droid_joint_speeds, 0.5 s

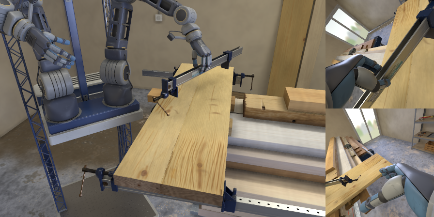R joints -6 -20 -26 118 48 64 0, 516 -107 1416, -3 87 -49, 95 -13 -27, 81, tips 13 -10 103, 18 89 104, 3 90 105, -11 90 102. L joints -47 -17 -77 116 -2 34 -24, 551 364 1273, -1 0 -100, -99 -15 1, 14, tips 13 -23 104, 18 -50 106, 4 -48 105, -10 -46 102. Torso joints 656. Camera 1314 -236 1635, -76 43 -49, 50 87 -1

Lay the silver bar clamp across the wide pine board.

[0.00, 0.00, 0.00, 0.00, 0.00, 0.00, 0.00, 0.00, 0.000, 0.000, 0.000, 0.000, 0.000, 0.000, 0.000, 0.000, 0.000, 0.000, 0.000, 0.000, -0.85, -0.65, -0.33, -0.26, -0.24, 0.50, -0.79, 1.00, 0.000, 0.000, 0.000, 0.000, 0.000, 0.000, -0.001, 0.002, -0.001, 0.000, 0.000, 0.000, 0.000]
